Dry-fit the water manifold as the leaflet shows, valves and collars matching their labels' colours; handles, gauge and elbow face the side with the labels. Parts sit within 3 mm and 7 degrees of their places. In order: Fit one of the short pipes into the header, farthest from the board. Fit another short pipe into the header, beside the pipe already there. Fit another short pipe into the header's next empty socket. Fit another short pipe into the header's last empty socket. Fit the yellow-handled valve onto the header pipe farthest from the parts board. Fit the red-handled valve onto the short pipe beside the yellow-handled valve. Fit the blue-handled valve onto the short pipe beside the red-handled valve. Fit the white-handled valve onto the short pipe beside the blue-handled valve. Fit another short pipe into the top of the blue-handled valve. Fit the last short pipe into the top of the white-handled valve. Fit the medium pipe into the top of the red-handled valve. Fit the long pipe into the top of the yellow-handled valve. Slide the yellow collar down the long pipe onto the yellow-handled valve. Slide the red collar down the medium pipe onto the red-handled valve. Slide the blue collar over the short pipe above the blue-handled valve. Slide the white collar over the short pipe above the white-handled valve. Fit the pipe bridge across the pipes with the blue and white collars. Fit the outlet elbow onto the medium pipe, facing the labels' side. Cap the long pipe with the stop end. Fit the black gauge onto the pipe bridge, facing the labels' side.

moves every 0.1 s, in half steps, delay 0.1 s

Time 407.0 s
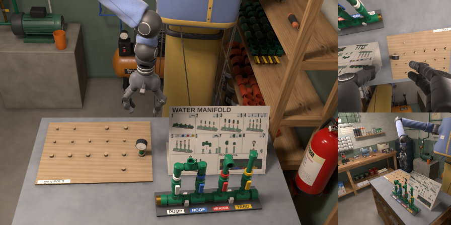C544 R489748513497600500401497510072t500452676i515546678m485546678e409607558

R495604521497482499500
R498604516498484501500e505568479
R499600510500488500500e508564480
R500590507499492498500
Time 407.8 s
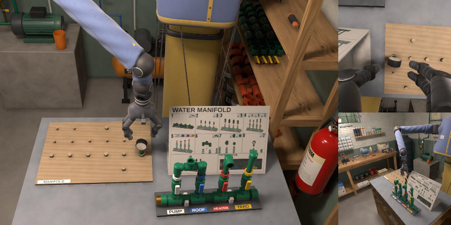C544 R487787518498600500400498493072t500452676i515546678m485546678e408636552

hold
hold
hold
hold
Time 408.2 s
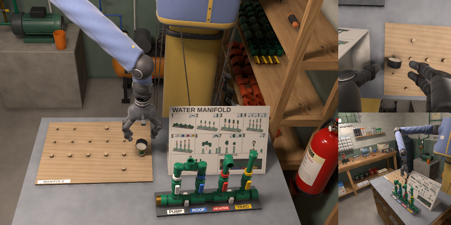C544 R487788518498600500400498493072t500452676i515546678m485546678e408638552

hold
hold
R503496501
hold
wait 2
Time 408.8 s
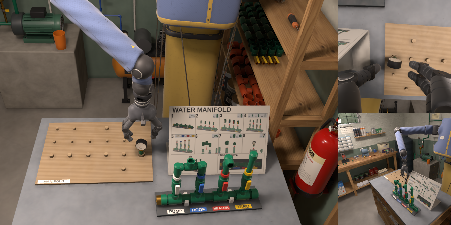C544 R487788517498600500400498493072t500452676i515546678m485546678e408638552

R502512503500510500500t500505500i500495500m500495500e491534504
R502526503500518500500e484564508
R501538504500518500500t500505500i500495500m500495500e491556504
R501542504500514500500t500503500
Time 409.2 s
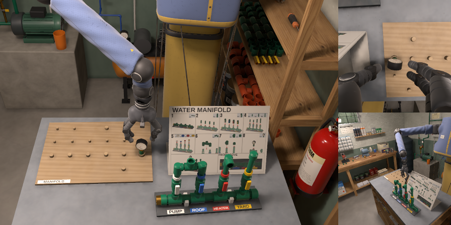C544 R487792518498600500400498501065t500456676i515543678m485543678e406644553

R504530499498508501500t500510499i500492499m500492499
R504528502t500503500i500498500m500497500
R502524503t500499500i500500501m500500501
R501514502i500503501m500503501
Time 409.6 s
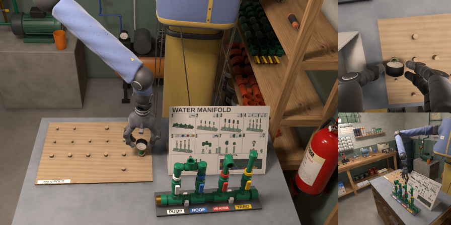C544 R487800518498600500400498506053t500462676i515538678m485538678e408651552

Ri500502500m500502500
hold
R502498503
hold
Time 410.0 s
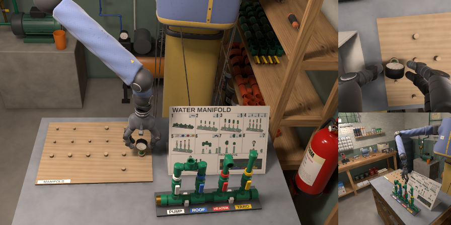C544 R487802518498600500400498506059t500458676i515540678m485540678e408652552

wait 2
Rt500505500i500495500m500495500
hold
Ri500495500m500495500
Rt500504500i500495500m500495500
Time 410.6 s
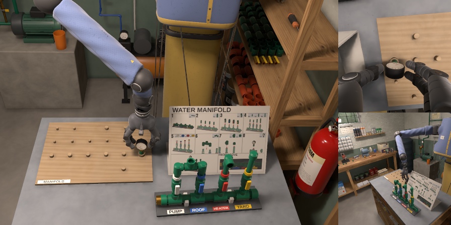C544 R487802518498600500400498506052t500462676i515537678m485537678e408652552

Rt500504500i500495500m500495500
Rt500504500
Rt500507499i500495499m500495499
Rt500516496i500489497m500488497
Rt500522493i500484495m500482495
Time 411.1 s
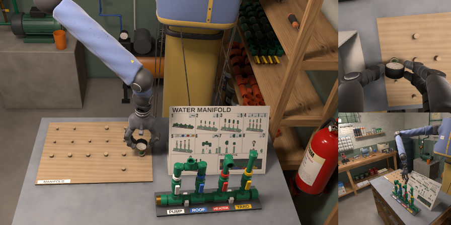C544 R487802518498600500400498506045t500465677i515533678m485533678e408652552

Rt500518494i500486496m500484495
R501492502t500517495m500484496
R501486502t500515496i500488498m500486497
R504478502t500514496i500489498
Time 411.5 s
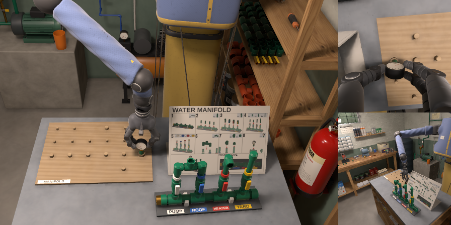C544 R487801518498600500400498506042t500467676i515531677m485532678e408652552

R504470502t500513497i500490498m500487497
R501462502t500512497m500488497
R501460502t500511497i500491498m500489497
R503466501t500511497i500492498
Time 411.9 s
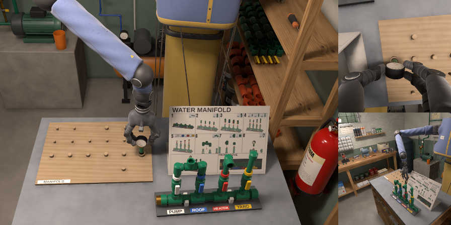C544 R487796518498600500400498506042t500467676i515531678m485533678e406649553

R503474501t500510497
R503482501m500490498
hold
Rt500511497
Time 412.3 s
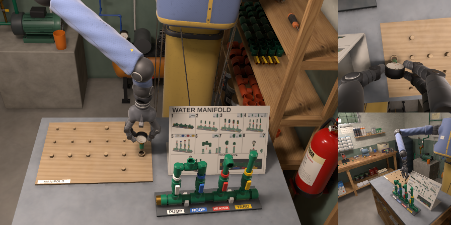C544 R487790518498600500400498506043t500466676i515531678m485532678e405646554

hold
hold
R501480502
R501458502
R503434501
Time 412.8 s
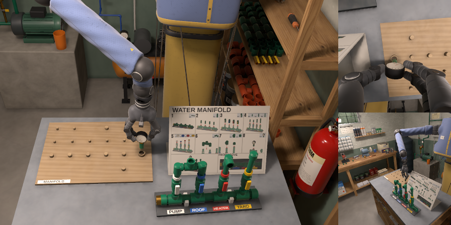C544 R487789518498600500400498506043t500466676i515531678m485532678e405645554

R504418499500498500500e494452509
R506400494500496500500e495438511
R506392491503494501500e493436512
R503392483503494501500e496438512
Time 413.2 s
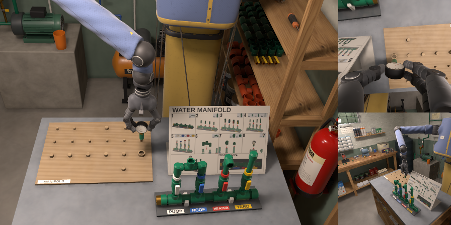C544 R487772517498600499400498505043t500466676i515531678m485532678e403634556

R505396475501494502500e499440510
R508406468e506448506
R508416461501496502500e513454501
R508438454e520466494
